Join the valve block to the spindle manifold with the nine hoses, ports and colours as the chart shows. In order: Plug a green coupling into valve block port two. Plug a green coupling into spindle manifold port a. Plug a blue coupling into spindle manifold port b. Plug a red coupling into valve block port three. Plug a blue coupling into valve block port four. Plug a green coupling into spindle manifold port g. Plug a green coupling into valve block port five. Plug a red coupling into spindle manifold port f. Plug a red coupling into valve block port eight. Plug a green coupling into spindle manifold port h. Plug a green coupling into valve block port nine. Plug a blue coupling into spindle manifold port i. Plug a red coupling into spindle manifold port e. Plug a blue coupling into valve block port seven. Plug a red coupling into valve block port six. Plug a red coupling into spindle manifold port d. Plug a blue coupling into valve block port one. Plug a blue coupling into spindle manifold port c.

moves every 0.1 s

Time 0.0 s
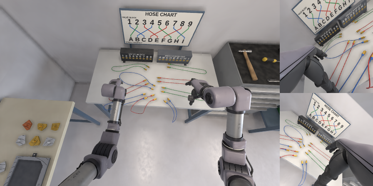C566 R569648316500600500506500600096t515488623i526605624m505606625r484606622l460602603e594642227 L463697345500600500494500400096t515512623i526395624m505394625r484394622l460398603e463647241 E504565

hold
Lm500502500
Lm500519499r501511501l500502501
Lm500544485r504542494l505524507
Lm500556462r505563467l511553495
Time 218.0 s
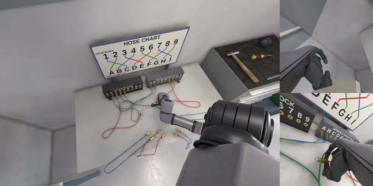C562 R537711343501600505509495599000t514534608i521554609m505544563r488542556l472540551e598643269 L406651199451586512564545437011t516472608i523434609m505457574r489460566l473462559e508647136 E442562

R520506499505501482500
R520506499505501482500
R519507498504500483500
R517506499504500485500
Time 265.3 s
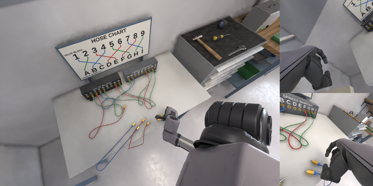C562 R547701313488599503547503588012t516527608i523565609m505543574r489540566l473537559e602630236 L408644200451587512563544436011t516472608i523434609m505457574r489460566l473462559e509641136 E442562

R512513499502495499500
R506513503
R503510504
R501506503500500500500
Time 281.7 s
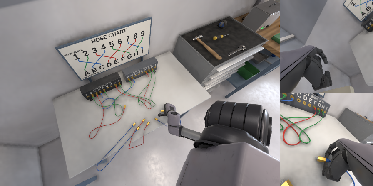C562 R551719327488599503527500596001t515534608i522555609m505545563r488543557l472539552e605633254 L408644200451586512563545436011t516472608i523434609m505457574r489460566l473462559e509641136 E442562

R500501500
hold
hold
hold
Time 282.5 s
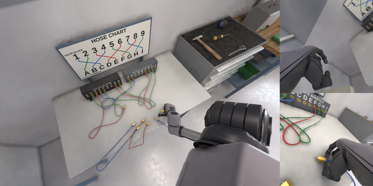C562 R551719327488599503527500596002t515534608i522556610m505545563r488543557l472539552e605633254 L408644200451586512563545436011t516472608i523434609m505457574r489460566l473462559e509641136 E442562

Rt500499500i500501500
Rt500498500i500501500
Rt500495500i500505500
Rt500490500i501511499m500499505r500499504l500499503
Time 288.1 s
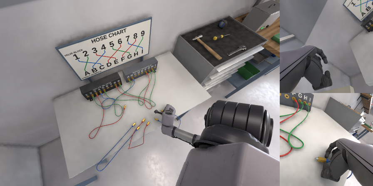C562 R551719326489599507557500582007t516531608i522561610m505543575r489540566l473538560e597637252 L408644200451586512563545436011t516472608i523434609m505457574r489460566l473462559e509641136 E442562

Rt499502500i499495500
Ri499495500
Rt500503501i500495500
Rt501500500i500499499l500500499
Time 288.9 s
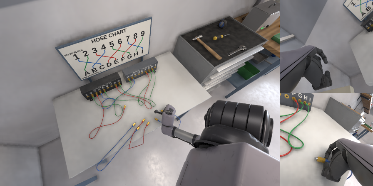C562 R551719326489599507557500582001t515533607i522555609m505543572r489540564l473538557e597637252 L408644200451586512563545436011t516472608i523434609m505457574r489460566l473462559e509641136 E442562

Rm500500497r500500497
R500498500m500500497l500500498
R500496500m500500497r500500497l500500498
R500492500m500500497l500501498
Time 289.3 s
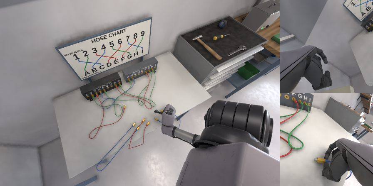C562 R551718326489599507557500582000t515534608i522554609m505543568r489540560l473538554e598637252 L408644200451586512563545436011t516472608i523434609m505457574r489460566l473462559e509641136 E442562

R500487500t501505498m500500497r500501497l500501498
R500481503
R500477509i500496498m500501498l500501499
R501475519m500501498r500501499l500501499
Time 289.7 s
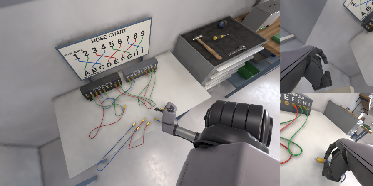C562 R551710328489599507557500582000t515534608i522554609m505544565r488541558l473539553e601635253 L408644200451586512563545436011t516472608i523434609m505457574r489460566l473462559e509641136 E442562

R501476526
R501481524
R500487517
R500494508
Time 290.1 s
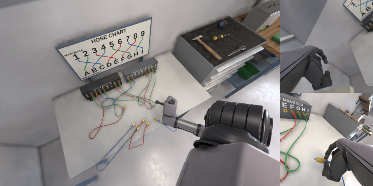C562 R551703336489599507557500582000t515534608i522554609m505544564r488542557l472539552e605634263 L408644200451586512563545436011t516472608i523434609m505457574r489460566l473462559e509641136 E442562

hold
hold
hold
hold
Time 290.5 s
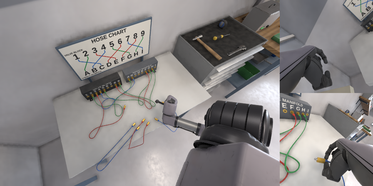C562 R551702337489599507557500582000t515534608i522554609m505544564r488542557l472539552e605633264 L408644200451586512563545436011t516472608i523434609m505457574r489460566l473462559e509641136 E442562

hold
R500500501
hold
hold
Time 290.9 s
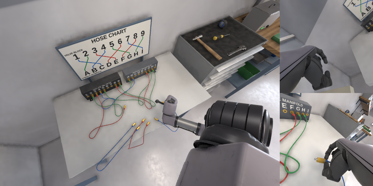C562 R551702337489599507557500582000t515534608i522554609m505544564r488542557l472539552e605633265 L408644200451586512563545436011t516472608i523434609m505457574r489460566l473462559e509641136 E442562

hold
hold
hold
B500499500
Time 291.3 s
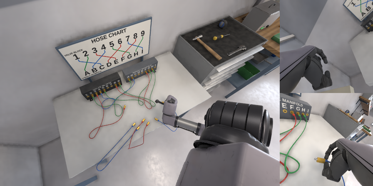C562 R551702337489599507557500582000t515534608i522554609m505544564r488542557l472539552e605633265 L408644200451586512563545436011t516472608i523434609m505457574r489460566l473462559e509641136 E442562

B501492500
B501478500
B502462501
B502450501
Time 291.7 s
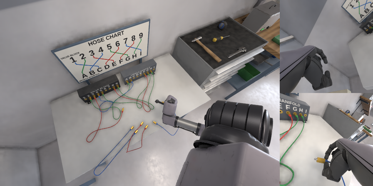C562 R551707347489599507556500583000t515534608i522554609m505544564r488542557l472539552e605638273 L409649209451586512563545437011t516472608i523434609m505457574r489460566l473462559e510645143 E442562

B503442501
B503438501
B503439501
B502445501
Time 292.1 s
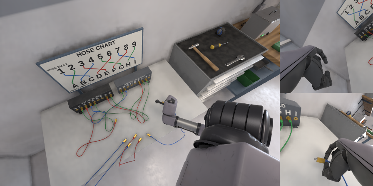C562 R551710340489599507557500582000t515534608i522554609m505544564r488542557l472539552e604641265 L409653202451586512563545437011t516472608i523434609m505457574r489460566l473462559e508649136 E442562

B502458501
B502471501
B501487500
hold
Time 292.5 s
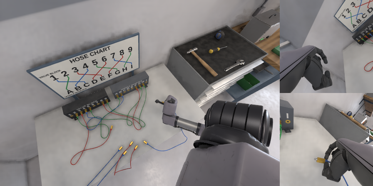C562 R548707339489599507557500582000t515534608i522554609m505544564r488542557l472539552e601638267 L404649202451586512563545436011t516472608i523434609m505457574r489460566l473462559e505645138 E442562

hold
hold
hold
hold
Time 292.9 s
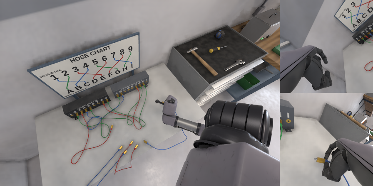C562 R548707339489599507557500582000t515534608i522554609m505544564r488542557l472539552e601638267 L404649202451586512563545436011t516472608i523434609m505457574r489460566l473462559e505645138 E442562

hold
hold
R497500504498504501500t502506498i499495498r500501499
R493501509496509503500l500501499
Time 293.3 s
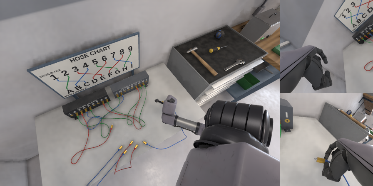C562 R547707340489599506560502580000t515534608i522554610m505544564r488542557l472539552e601638268 L404649202451586512563544436011t516472608i523434609m505457574r489460566l473462559e505645138 E442562

R485501518492516506500t502507497i499493497m500501499
R480502525489523508500
R475501531486528509500
R474502533485530510500t502509496i499492495
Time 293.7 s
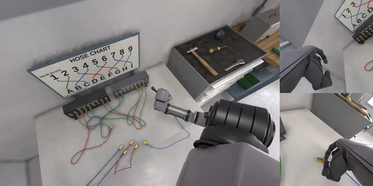C562 R538708350477597496581522554000t515534608i521554610m505545563r488543556l472540551e592642283 L404649202451586512563545436011t516472608i523434609m505457574r489460566l473462559e505645138 E442562

R473503534484531510500t502510495i499491494
R473504535485530510500t502512494i499490493
R475504535488523507500t503513493i499488492
R478506534492516505500t503514493i499487492
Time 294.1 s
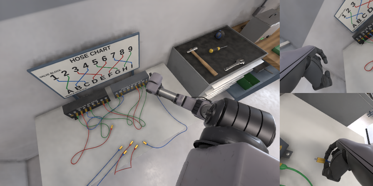C562 R527710364462592489591539515000t515535608i521554610m505545563r488543556l472540551e578641303 L404649202451586512563545436011t516472608i523434609m505457574r489460566l473462559e505645138 E442562

R481506530496508503500
R485506526499503501500
R488504522
R489503519500500500500
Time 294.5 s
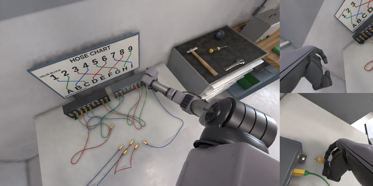C562 R521712374460591489591541509000t514535608i521554610m505545563r488543556l472540551e565641310 L404649202451586512563545436011t516472608i523434609m505457574r489460566l473462559e505645138 E442562

R492501514
R495501509t503512494i499489493r500500499
Rt503511495i499491494
Rt503507497i500494496m500500499l500500499
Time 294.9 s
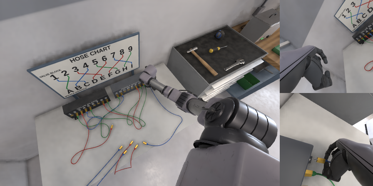C562 R519712378460591489591541509000t514535608i521554610m505545563r488543555l472540551e559640312 L404649202451586512563545436011t516472608i523434609m505457574r489460566l473462559e505645138 E442562

hold
hold
hold
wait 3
R499499502500498500500
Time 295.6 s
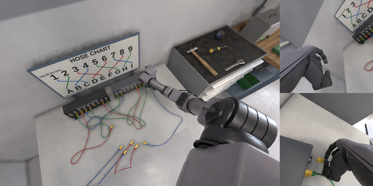C562 R519712378460591489591541509000t515535608i521554610m505545562r488543555l472540550e559640312 L404649202451586512563545436011t516472608i523434609m505457574r489460566l473462559e505645138 E442562

R498498504500497500500
R496498507500496500500
R495499509500496500500
R494499509500497501500
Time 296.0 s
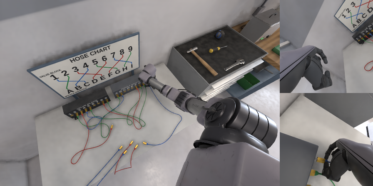C562 R518712380460591487590541514000t515535608i521554610m505545562r488543555l472540550e556639314 L404649202451586512563545436011t516472608i523434609m505457574r489460566l473462559e505645138 E442562

R495499508
R496498508
R495498508
R495498508m500500501l500500501
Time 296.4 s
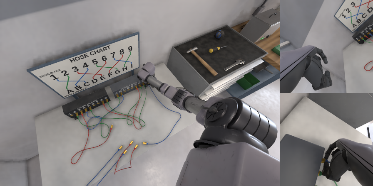C562 R516711383460590486590542515000t515535608i522554610m505545562r488543555l472540550e553638316 L404649202451586512563544436011t516472608i523434609m505457574r489460566l473462559e505645138 E442562

R494497507t502508496i499492495
Rt503510495i499490494
Rt503511495i499488493
R496497505501499500500t504512494i499487492
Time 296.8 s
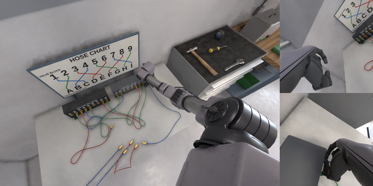C562 R516711384460591486590542514000t515535608i522555610m505545563r488543555l472540551e551638316 L404649202451587512563544436011t516472608i523434609m505457574r489460566l473462559e505645138 E442562

Rt504513493i499486491
hold
R495498505t504516492i499484489
R494497506t505519489i499481486
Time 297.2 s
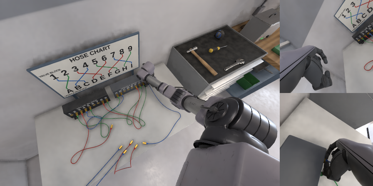C562 R516711384461591486590541515000t514535608i522555610m505545563r488543555l472540551e551638316 L404649202451587512563544436011t516472608i523434609m505457574r489460566l473462559e505645138 E442562

R493497507t505520488i498480485
R491496509
R488494511
R486493513
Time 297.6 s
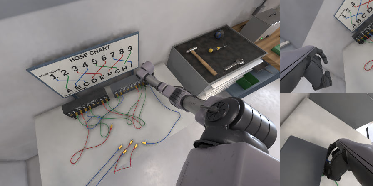C562 R515711384461591486590541515000t514536608i522555610m505545563r488543555l472540551e549637317 L404649202451587512563544436011t516472608i523434609m505457574r489460566l473462559e505645138 E442562

R486493514
R487493514
hold
R488492513
